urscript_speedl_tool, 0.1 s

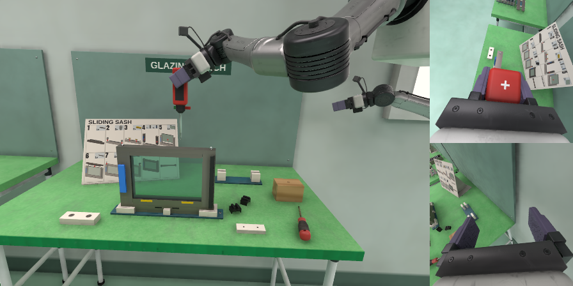R 579 89 1064, -76 34 55, 59 0 81, 94. L -113 1 704, -81 58 -1, -1 0 100, 42. Base. Camera 455, 1 26 96, 100 -4 0

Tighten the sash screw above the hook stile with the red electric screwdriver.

speedl(in_tool([0.000, 0.000, 0.000, 0.00, 0.00, 0.00]), a=5) # right
rq_move(0) # right
speedl(in_tool([-0.126, -0.003, -0.177, -0.08, 0.02, 0.04]), a=5) # left
rq_move(170) # left
set_base([0.000, 0.000, 0.00])
